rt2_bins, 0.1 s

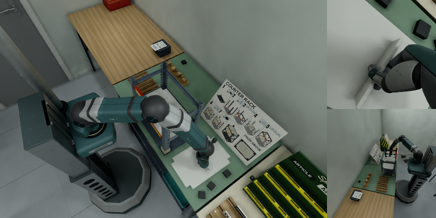R 504 -312 847, 3 60 -80, -3 -80 -60, 0, tips 42 60 110, 20 37 110, 5 40 64. Base. Camera 164 -531 1908, 25 48 -84, 88 -47 0

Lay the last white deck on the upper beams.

0 128 128 128 128 128 128 255 129 127 129 128 128 128 128 128 128 128 128 128
